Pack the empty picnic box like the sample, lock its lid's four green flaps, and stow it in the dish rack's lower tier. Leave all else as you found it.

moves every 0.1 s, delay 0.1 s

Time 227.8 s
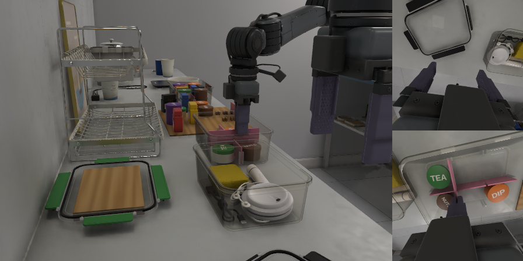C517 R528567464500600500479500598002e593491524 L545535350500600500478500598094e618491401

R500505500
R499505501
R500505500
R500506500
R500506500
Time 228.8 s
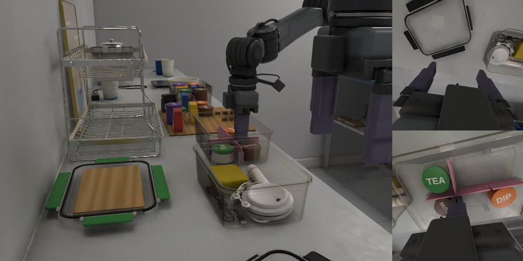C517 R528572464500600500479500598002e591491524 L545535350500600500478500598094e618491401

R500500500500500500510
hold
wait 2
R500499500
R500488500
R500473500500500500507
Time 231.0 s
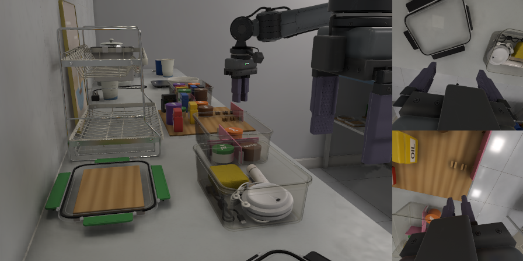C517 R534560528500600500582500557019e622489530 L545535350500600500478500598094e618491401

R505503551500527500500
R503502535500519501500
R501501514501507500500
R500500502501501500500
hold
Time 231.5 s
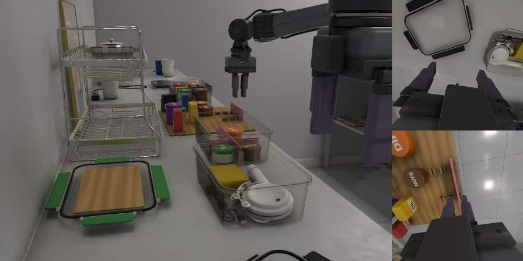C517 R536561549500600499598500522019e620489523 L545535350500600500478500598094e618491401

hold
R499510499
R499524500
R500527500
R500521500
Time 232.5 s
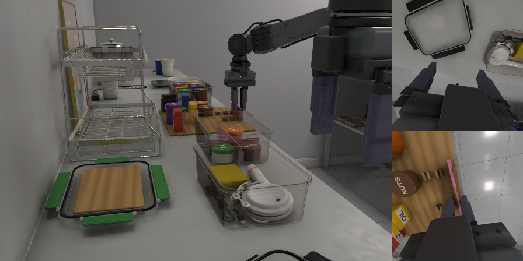C517 R535573549500600500598500522019e616490521 L545535350500600500478500598094e618491401

hold
hold
hold
hold
hold
hold
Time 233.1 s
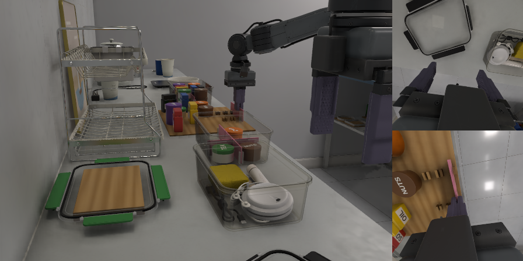C517 R535573549500600500598500522002e616490521 L545535350500600500478500598094e618491401

R500486500
R500471500
R500462500
R499459497
R498466489500494499500
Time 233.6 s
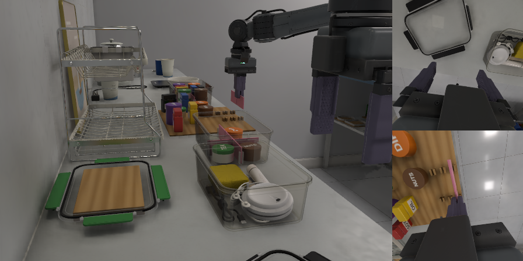C517 R535559549500600500598500522002e620489523 L545535350500600500478500598094e618491401

R496477480500486499500
R494489470500479500500
R493497462499475500500
R493501459499474500500
R493500460500474500500
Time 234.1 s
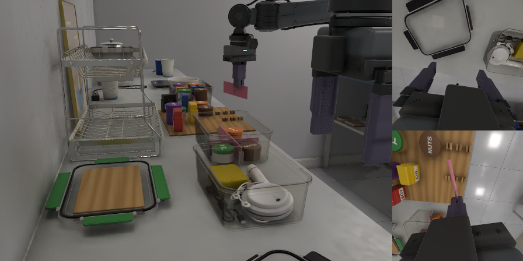C517 R533551534500600500584500554002e623489531 L545535350500600500478500598094e618491401

R493500460500473500500
R493500460499473500500
R492500459499474500500
R492500459499474500500
R493500461500474500500
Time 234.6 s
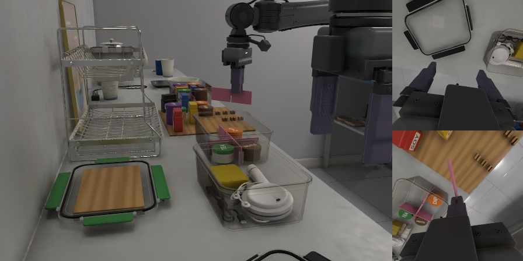C517 R530551513500600500551500586002e617490536 L545535350500600500478500598094e618491401

R493500460500474500500
R492500460499474500500
R492499460499474500500
R493499460500473500500
R494500463500475500500
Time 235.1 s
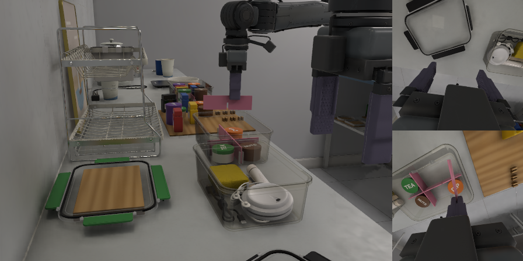C517 R526551489500600500498500600002e606492533 L545535350500600500478500598094e618491401

R496500477499485500500
hold
R500500500
hold
hold
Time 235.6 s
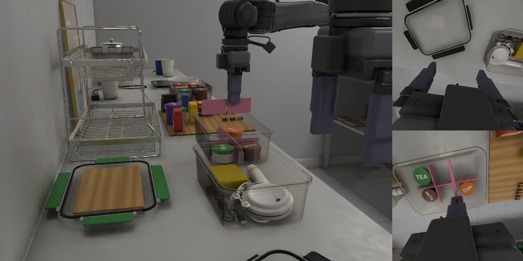C517 R524551481500600500479500598002e600492530 L545535350500600500478500598094e618491401

hold
R499514501
R498526501
R499526501
R500519500500500500500
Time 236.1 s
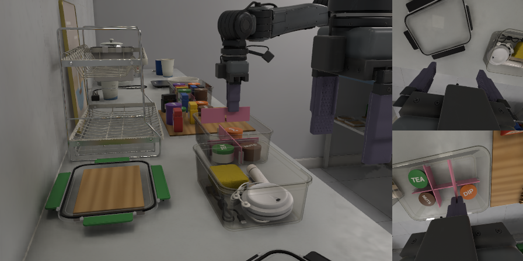C517 R524558481500600500479500598002e599492530 L545535350500600500478500598094e618491401

R500513500
R500508500
R500504500
hold
hold
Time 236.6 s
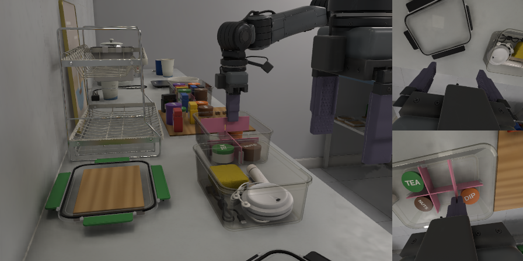C517 R524564481500600500479500598002e598492530 L545535350500600500478500598094e618491401

R501502500
R501505500
R501506500
R500505500
hold
hold
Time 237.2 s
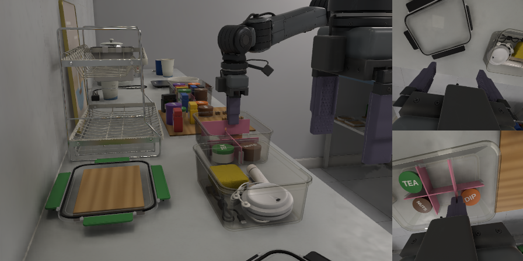C517 R524566481500600500479500598002e598492530 L545535350500600500478500598094e618491401

hold
R500501500
R500502500
R500503500
R500505500
R500506500
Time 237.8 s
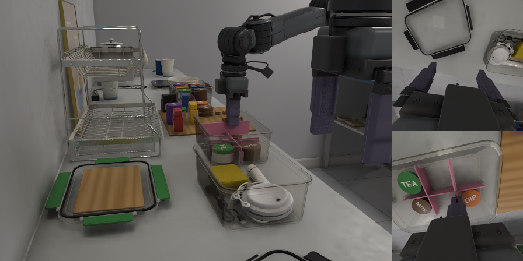C517 R524567481500600500479500598002e598492530 L545535350500600500478500598094e618491401

R500505500e496500503
R500505500
R499505501
R500506500
R500506500
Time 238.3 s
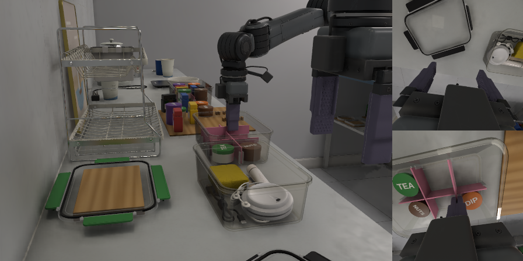C517 R524570481500600500479500598002e596492531 L545535350500600500478500598094e618491401

R500506500
R500504500
hold
hold
R501500500500500500510
hold
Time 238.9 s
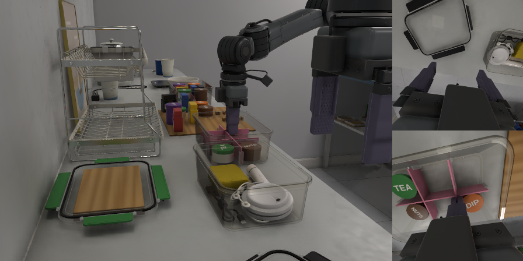C517 R524572481500600500479500598002e595492530 L545535350500600500478500598094e618491401

hold
hold
hold
hold
R500499500
R500486500
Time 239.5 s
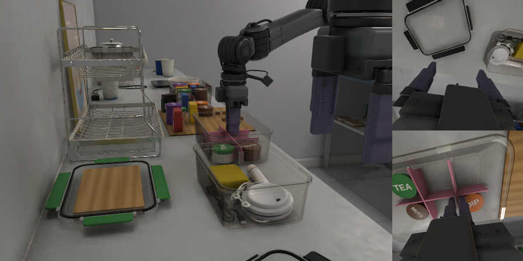C517 R524572481500600500479500598012e595492530 L545535350500600500478500598094e618491401

R499471501500500500540
R497465504500499500540
R494466510500497500540
R488479524500493500540
R480493538500488500540
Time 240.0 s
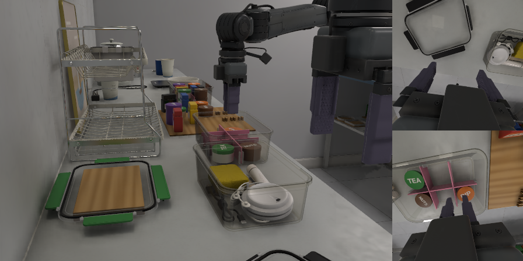C517 R522557484500600500476500597030e599492530 L545535350500600500478500598094e618491401

R476500545500486500535
R475501546500486500500
R476501546501486500500
R476500545501486500500
R475500546500486500500
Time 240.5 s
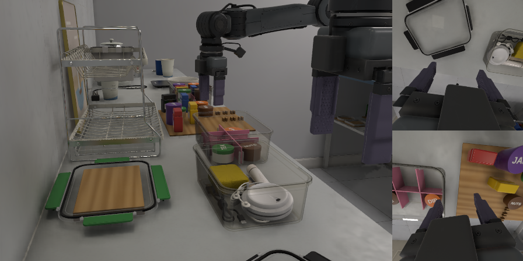C517 R509557509500600500451500587072e596492530 L545535350500600500478500598094e618491401

R476500546500486500500
R476500546501487500500
R476501546501487500500
R476501546500486500500
R476500545500486500500
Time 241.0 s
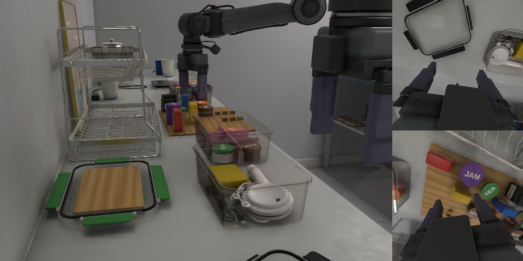C517 R495557534500600500430500571072e583490535 L545535350500600500478500598094e618491401

R476500545500486500500
R477500543500487500500
R486500529500492500500
hold
R501501499
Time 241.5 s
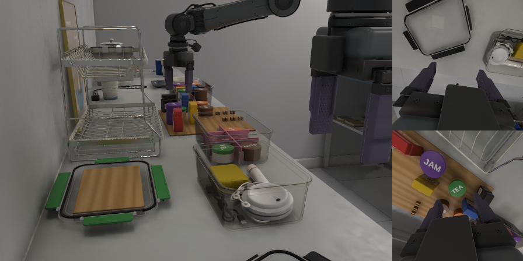C517 R484557555501600500416501555072e568484546 L544535350500600500478500598094e618491401

hold
hold
hold
R500514500
R499528500
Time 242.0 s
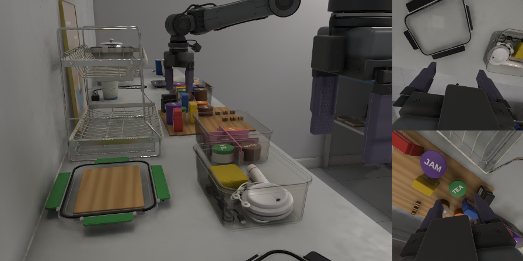C517 R484558554500600500416500555072e568484546 L545535350500600500478500598094e618491401

R499533500
R500531500
R501525501
R500518501
R499509500
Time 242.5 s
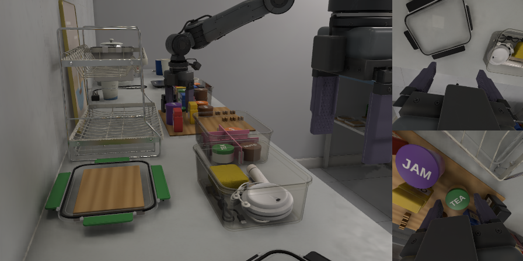C517 R484574554501600500416501555072e563480550 L545535350500600500478500598094e618491401

R500503499
R500500500
R500500500500500501476
hold
hold
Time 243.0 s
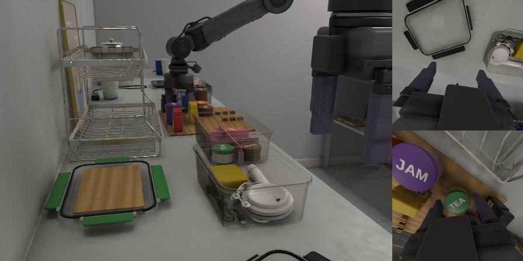C517 R484576554500600500416500555072e562480550 L545535350500600500478500598094e618491401

hold
hold
hold
hold
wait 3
R500487499
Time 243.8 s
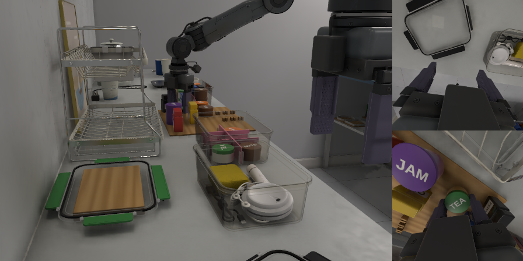C517 R484576554500600500416500555052e563480550 L545535350500600500478500598094e618491401

R500472499
R500463500
R500459498500499499500
R503465489
R507476478
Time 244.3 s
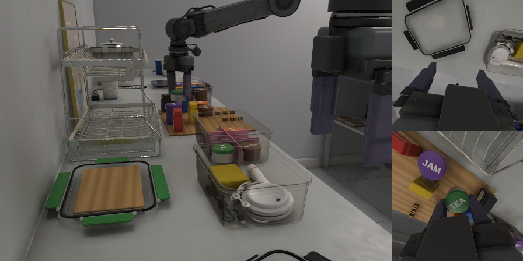C517 R484561554500600500416500554052e568483548 L545535350500600500478500598094e618491401

R512489465
R514497456
R515500452
R515500452
R515500453
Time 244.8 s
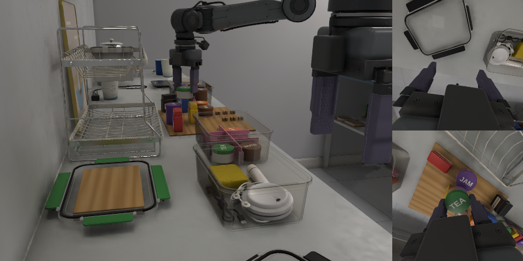C517 R492554532500600500416500554052e576488537 L545535350500600500478500598094e618491401

R514500452500500500500
R515501452
R515500452
R515500453
R514500453
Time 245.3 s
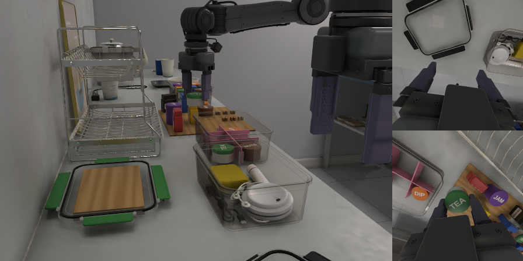C517 R500554505500600500416500554052e583490530 L545535350500600500478500598094e618491401

R514500453
R515500453
R515500453
R515500453
R514500453
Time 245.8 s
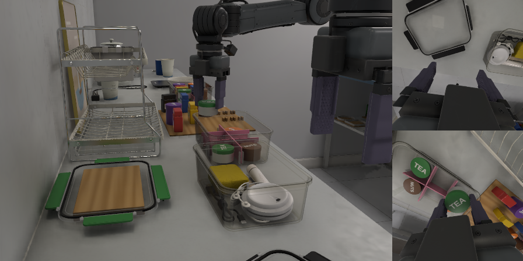C517 R508554482500600500416500554052e584490525 L545535350500600500478500598094e618491401

R515500453
R515500452
R514500455
R508500474
R502499492
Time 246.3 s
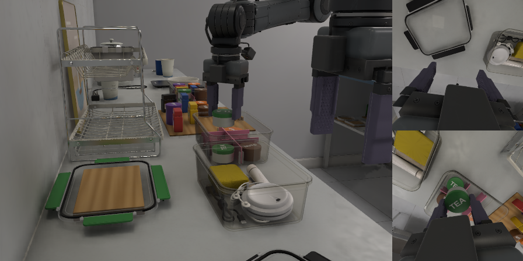C517 R517554454500600500416500554052e580488517 L545535350500600500478500598094e618491401

R500500501
hold
R500502500
R500512500
R499522501
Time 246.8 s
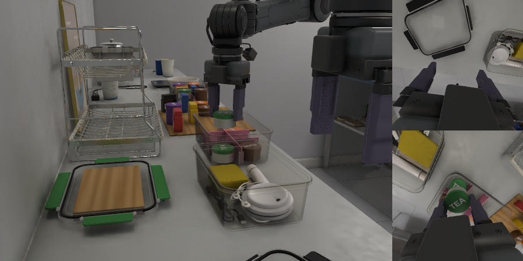C517 R517555454500600500416500554052e580488516 L545535350500600500478500598094e618491401

R499525501
R499523500
R500519500
R500513500500501500510
R500506501500501500507
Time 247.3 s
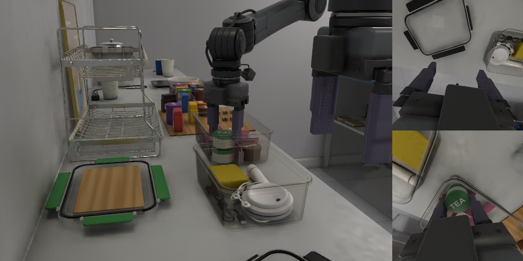C517 R517567454500600500416500554052e576487516 L545535350500600500478500598094e618491401

R500502500
hold
hold
hold
hold
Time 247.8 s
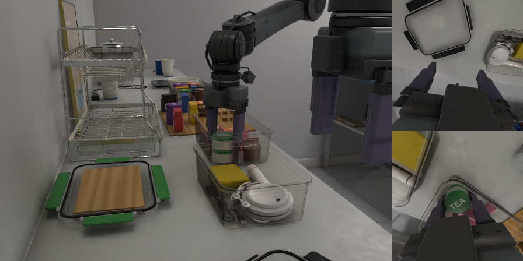C517 R517568454500600500416500555059e575487516 L545535350500600500478500598094e618491401

hold
R500484500
R500470502500500500513
R498472514
R497481528
R496490542500501500500
